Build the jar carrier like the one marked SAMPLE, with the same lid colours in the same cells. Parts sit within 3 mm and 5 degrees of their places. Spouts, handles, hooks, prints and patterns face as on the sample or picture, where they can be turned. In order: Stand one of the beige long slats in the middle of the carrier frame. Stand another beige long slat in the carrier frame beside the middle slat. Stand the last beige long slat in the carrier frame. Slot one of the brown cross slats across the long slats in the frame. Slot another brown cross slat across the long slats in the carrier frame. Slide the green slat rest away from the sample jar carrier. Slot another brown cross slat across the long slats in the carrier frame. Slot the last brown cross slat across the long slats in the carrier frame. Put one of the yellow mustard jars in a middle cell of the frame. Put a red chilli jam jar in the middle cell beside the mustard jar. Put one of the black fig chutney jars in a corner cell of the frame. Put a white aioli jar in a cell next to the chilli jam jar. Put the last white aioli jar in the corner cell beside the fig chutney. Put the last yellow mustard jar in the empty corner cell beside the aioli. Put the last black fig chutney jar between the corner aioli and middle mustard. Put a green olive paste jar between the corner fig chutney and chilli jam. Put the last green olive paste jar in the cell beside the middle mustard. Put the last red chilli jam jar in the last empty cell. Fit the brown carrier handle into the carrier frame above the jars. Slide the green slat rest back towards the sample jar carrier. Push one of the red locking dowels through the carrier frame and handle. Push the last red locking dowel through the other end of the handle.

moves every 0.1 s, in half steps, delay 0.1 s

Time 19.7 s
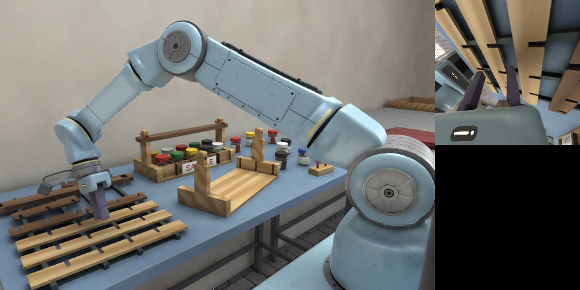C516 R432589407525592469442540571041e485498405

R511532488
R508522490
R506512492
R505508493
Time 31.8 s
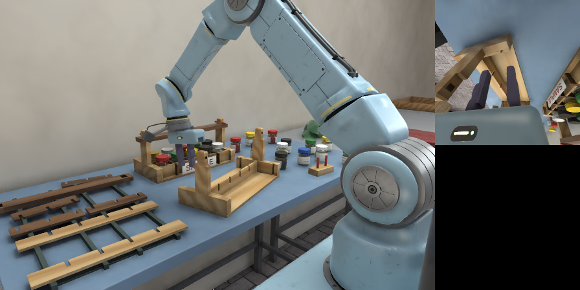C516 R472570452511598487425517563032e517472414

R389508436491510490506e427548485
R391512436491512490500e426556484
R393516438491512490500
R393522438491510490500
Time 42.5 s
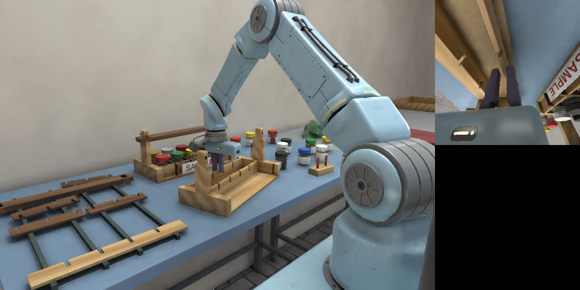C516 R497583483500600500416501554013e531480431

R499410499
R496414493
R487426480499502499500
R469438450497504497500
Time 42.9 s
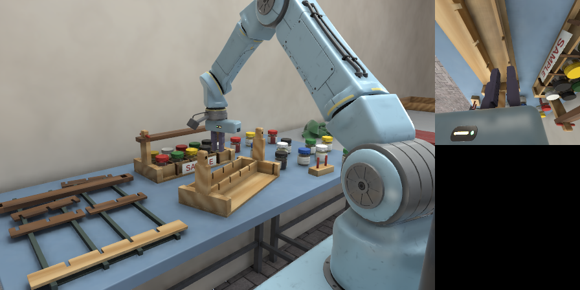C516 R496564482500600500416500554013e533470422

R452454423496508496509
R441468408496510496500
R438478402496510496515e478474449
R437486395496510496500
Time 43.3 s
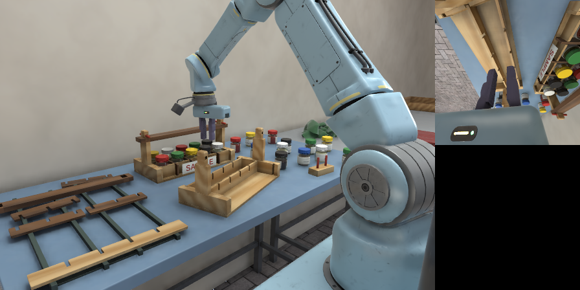C516 R486554464503600497419504559024e529463410

R439492396496510496507
R436498396494510497500
R436502399494510497507
R437504398496510496500
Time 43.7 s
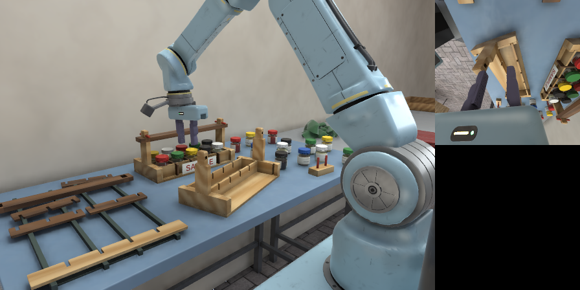C516 R472553441506600493425509565037e522460400

R437506398496510496507
R436512396496512496500
R437518398496512496500
R439522399496510496500e459514475
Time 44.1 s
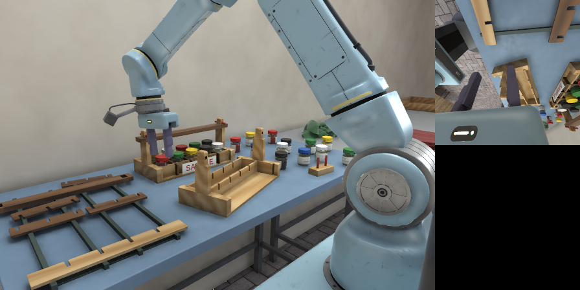C516 R458555419509599490431513571048e513461391

R441526405496508496500
R445538412496508496500
R453550424497508497500
R471562450
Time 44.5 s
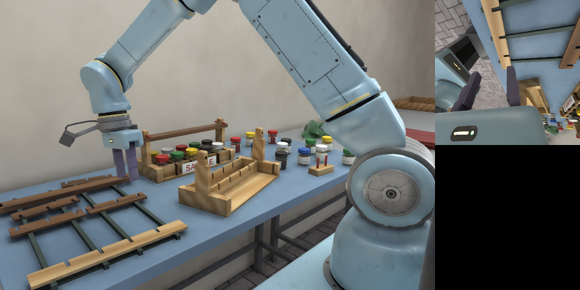C516 R447561400511599487436517575048e506465388

R487572477497502500500
R496580493
R500574500
R501558501
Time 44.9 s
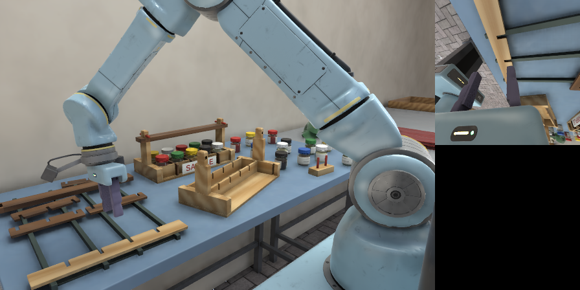C516 R443576393512598485438519576048e496472387

R501538501
R500518500
hold
hold
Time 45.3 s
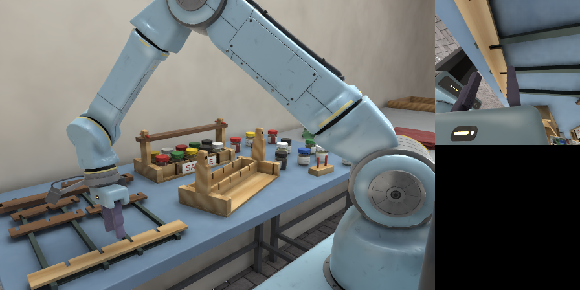C516 R443585393512598485438519576048e492477389

R504516499
R507534496501500499500
R506540495e487520506
R502532496
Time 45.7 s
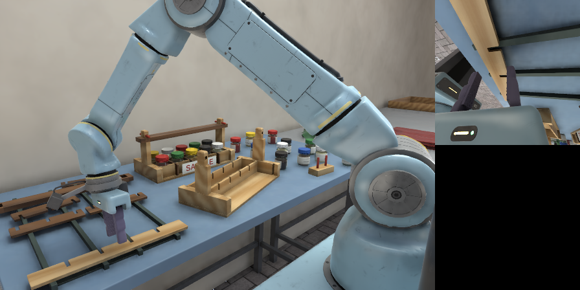C516 R444589393512598486438519576048e491479389

R498522504
R492514510
R486506518
R483502520499500499500
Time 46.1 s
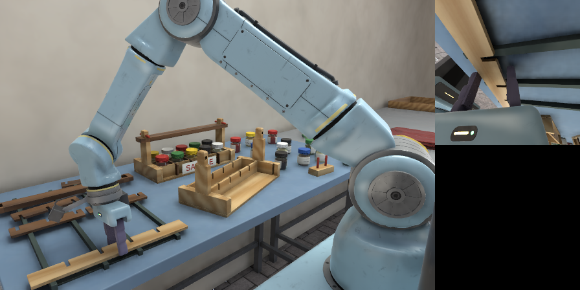C516 R443594394512598486438518576048e488483391

R489498512490500492500
R500498500481500485500
R504498496478500482500
R505500493481500485500
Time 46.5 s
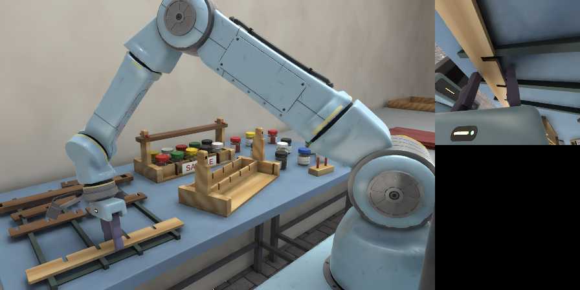C516 R441594396518596479439528575048e487487395

R508500490486500491500
R509502489493500495500
R508506490
R505510493
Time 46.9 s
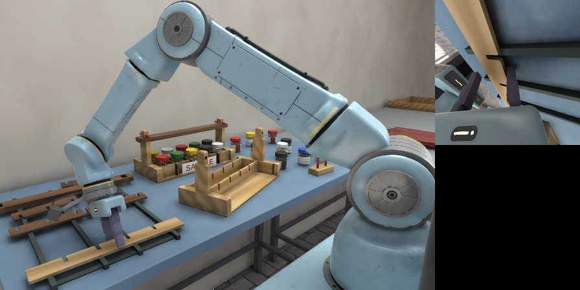C516 R443594394525592469442540571048e486490398

R503508497500500500460
R503508497501500499460
R503508497500500497460
R503508497499500499463
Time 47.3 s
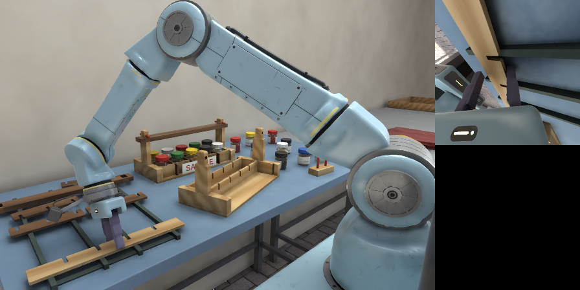C516 R443595394525592470442539571037e486490397

hold
hold
R501512499506500503500
R503504497516500512500
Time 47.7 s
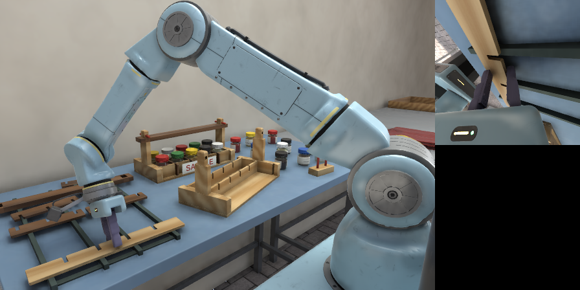C516 R443594393526591468442541571027e486490398

R503496494526500520500
R505494493530498524500
R504498496533498524500
R504500496533500524500
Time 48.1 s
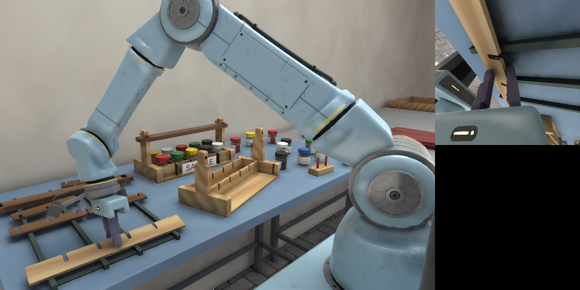C516 R444591393513598484438521575022e490480389

R504500496534500526500
R506500495533500524500
R506500495529500523500
R506500492518500514500
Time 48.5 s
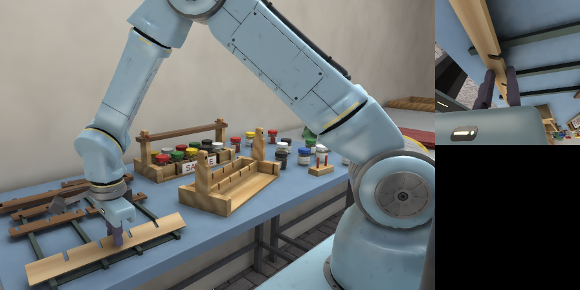C516 R444589392495600506437492577021e493472375

R508502490506500503500
R506504492497500497500
R506502492495500494500e502500517
R506500492495500494500
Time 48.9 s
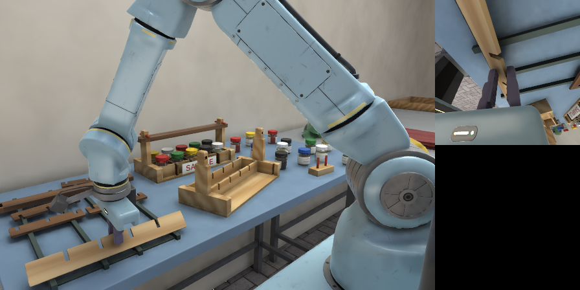C516 R446587390493599509437488577015e494470373

R506498495492500494500
R504496496492500494500
R503494497492500494500
R500494497
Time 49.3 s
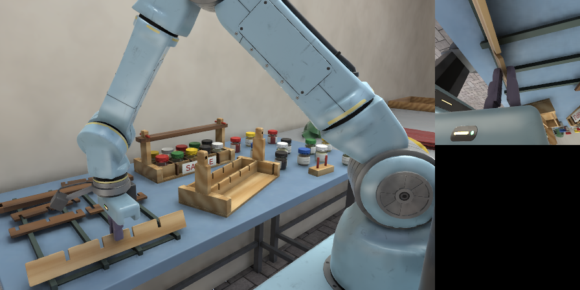C516 R447585389499600502437497577005e496470378

R500490500
R500490500500500500500
hold
hold
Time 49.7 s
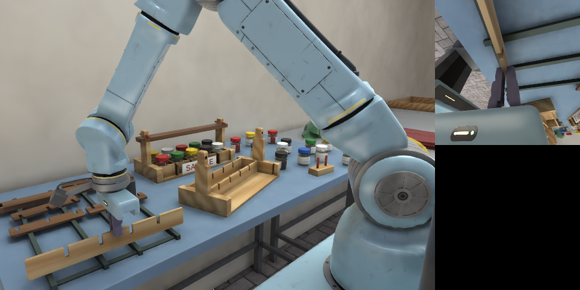C516 R447583388500600501437499577005e497469378

hold
R500472500
R500440500
R500408500
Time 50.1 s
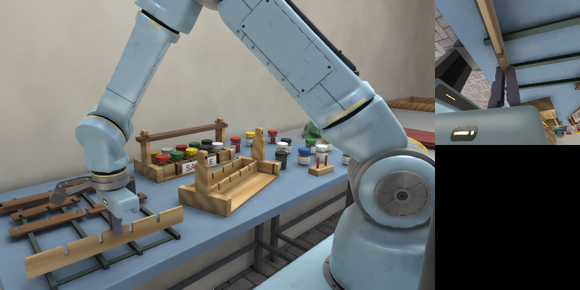C516 R447581389500600501437499577005e498468378

R499390501
R504392504
R512410511
R535432536500496500500
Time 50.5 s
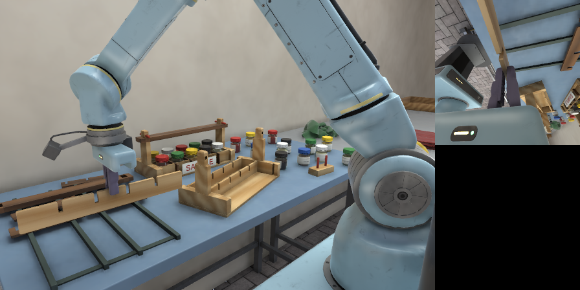C516 R448557389499600501437499577005e513456374

R562448563500492500500
R582466582499490501500
R588480588497490500500
R590488591499490499500
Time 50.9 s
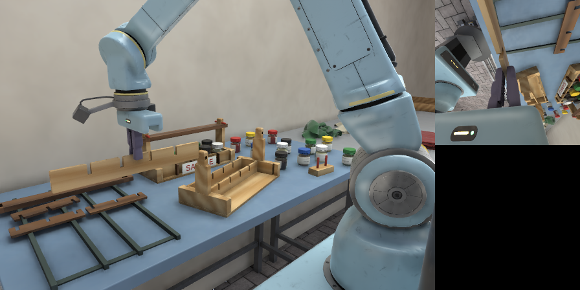C516 R460547401499600500433499574005e523451376

R590492591500490500500
R589498589500490500500
R589504589500490500500
R589506589499490501500
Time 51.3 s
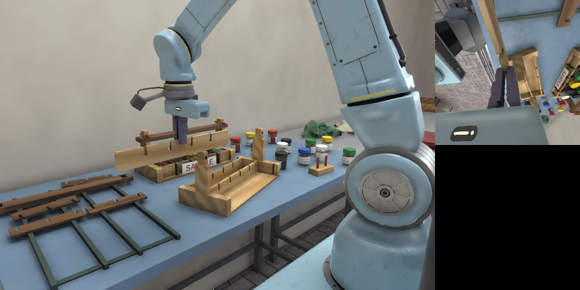C516 R479545421499600500427499568005e534449381

R589508587499488501500
R589514589500488500500
R589520589500490500500e524512551
R589526589500490500500
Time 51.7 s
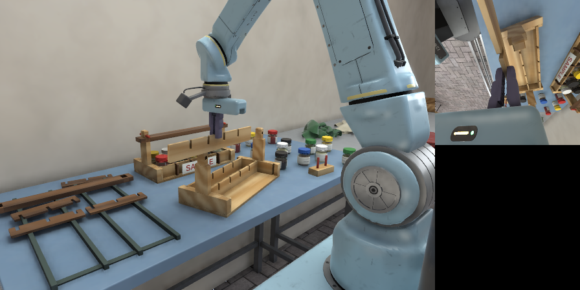C516 R501548443498600499421499561005e541450392

R585530585499490501500
R577540576499492501500
R566552564500492500500
R542566540
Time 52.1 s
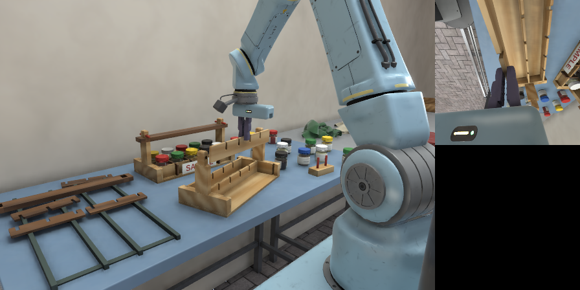C516 R518554460497600498417499556005e544454402

R516576518
R503566503
R500550500
R500524500
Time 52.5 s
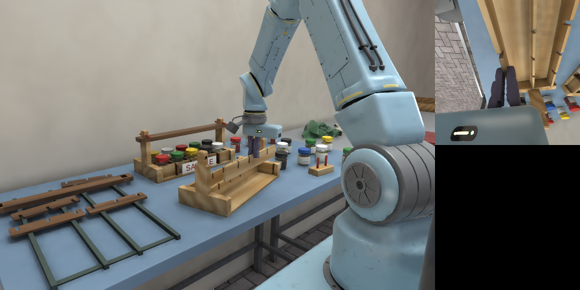C516 R523569465498600498416499554005e543460413

R499508499
hold
hold
R500504500
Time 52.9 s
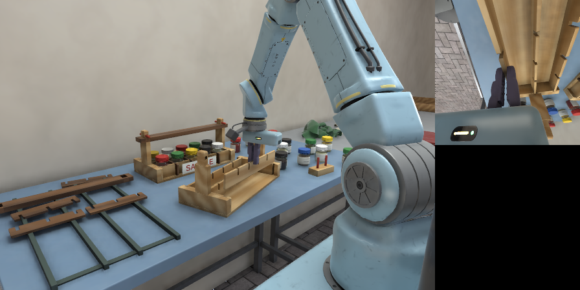C516 R523573465498600498416499554005e542462415

R500508500499498499500
R500512500
R500514500
R501512501
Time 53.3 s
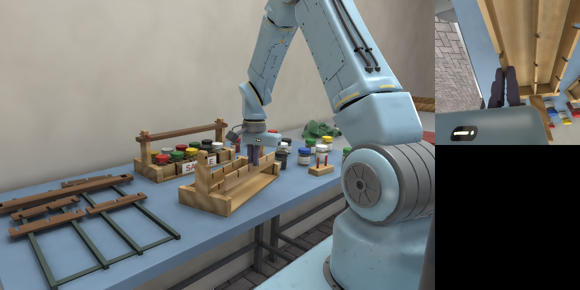C516 R523574465498600497415500553005e542463416

R501510504499500501500
R503508506
R503506503
R500506500501500499500
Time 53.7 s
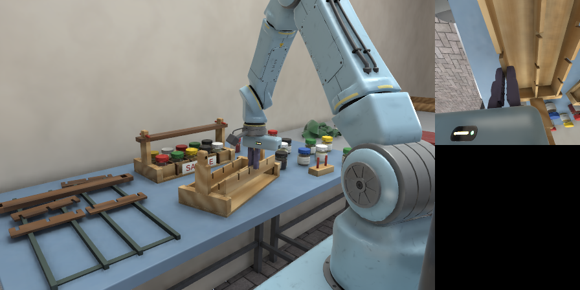C516 R524577466498600497416500554005e542464418

R500508500
R500512500501500499500
R500516500
R499520499504500499500
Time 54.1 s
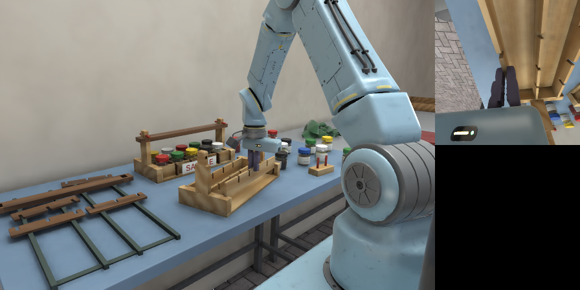C516 R524578466499600498416500553005e541465419

R499524499
R499524499503500497500
R500522500
R500518500501500499500
